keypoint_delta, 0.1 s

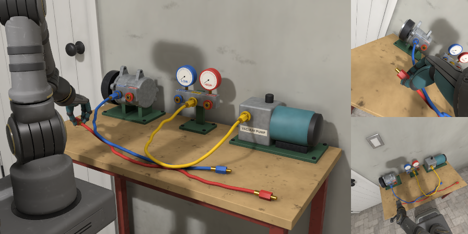R -305 442 1185, -9 97 23, 64 -11 76, 11, tips 14 27 104, 13 52 106, 3 48 105. Base. Camera 513, -1 35 94, 100 2 0

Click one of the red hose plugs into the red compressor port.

R519453545505499505493502488t502531486i503476489m501490495
